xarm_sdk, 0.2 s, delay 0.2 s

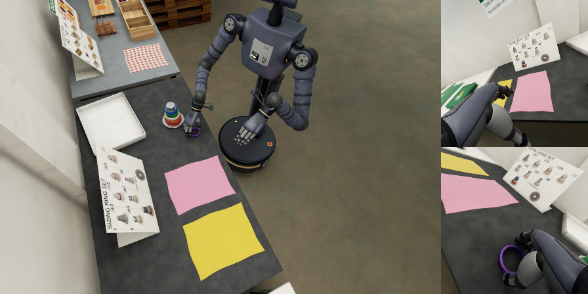R 548 -110 18, 3 20 -98, 100 0 4, 59, tips 15 11 124, 21 85 125, 4 85 125, -13 79 122, -28 81 109. L 509 200 243, 17 -17 -97, -98 0 -17, 96, tips 15 12 123, 21 -106 124, 4 -106 125, -13 -107 122, -28 -104 102. Base. Camera 1117 493 1159, -44 -31 -85, -64 77 5
right.set_servo_cartesian([547.5, -109.9, 17.5, 177.9, -11.8, 90.3])
right.set_gripper_position(524)
right.move_thumb(15.1, 11.0, 124.4)
right.move_index(21.2, 85.0, 125.3)
right.move_middle(3.7, 85.2, 125.5)
right.move_ring(-12.5, 79.3, 122.0)
right.move_little(-27.7, 81.4, 109.4)
left.set_servo_cartesian([509.1, 200.4, 243.3, -169.9, -9.8, -91.9])
left.set_gripper_position(850)
left.move_thumb(15.0, 12.0, 123.1)
left.move_index(21.1, -105.7, 124.2)
left.move_middle(4.0, -106.2, 125.3)
left.move_ring(-12.5, -106.9, 121.6)
left.move_little(-28.1, -104.4, 102.2)
base.move(0.0, 0.0, 0.0)

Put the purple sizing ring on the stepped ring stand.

right.set_servo_cartesian([551.6, -136.7, 98.1, 177.8, -11.8, 90.3])
right.set_gripper_position(393)
right.move_thumb(15.8, 28.0, 122.8)
right.move_index(20.8, 74.6, 124.6)
right.move_middle(3.9, 78.6, 124.7)
right.move_ring(-12.6, 79.8, 122.0)
right.move_little(-27.7, 82.1, 109.4)
left.set_servo_cartesian([509.2, 200.4, 243.3, -169.8, -9.8, -91.9])
